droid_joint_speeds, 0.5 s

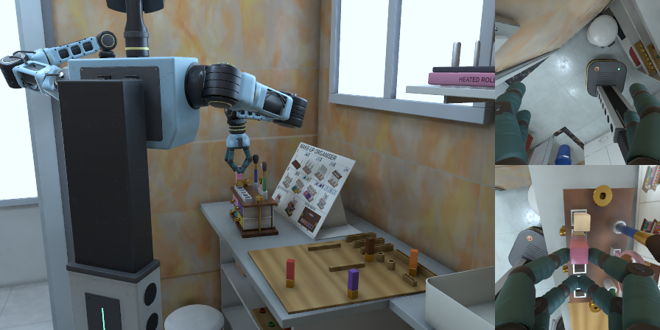R joints 69 30 -80 91 -110 90 -64, 495 -105 212, 3 -2 -100, 55 -84 4, 14, tips 18 -13 131, 19 17 130, -19 7 130, -19 -5 131. L joints 148 82 -122 122 110 -107 131, 353 336 450, 0 0 -100, 0 -100 0, 112, tips 19 66 131, 19 -66 131, -19 -66 131, -19 66 131. Torso joints 859. Base. Camera -952 -696 568, 91 35 -21, 36 -93 -1

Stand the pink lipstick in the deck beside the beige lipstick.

[-0.03, 0.04, 0.02, -0.02, 0.04, -0.05, -0.06, 1.00, 0.000, 0.000, 0.000, 0.000, 0.000, 0.000, 0.000, 0.000, 0.000, 0.000, 0.000, 0.000, 0.00, 0.00, 0.00, 0.00, 0.00, 0.00, 0.00, 0.00, 0.000, 0.000, 0.000, 0.000, 0.000, 0.000, 0.000, 0.000, 0.000, 0.000, 0.000, 0.000, 0.000, 0.000, 0.000, 0.000]
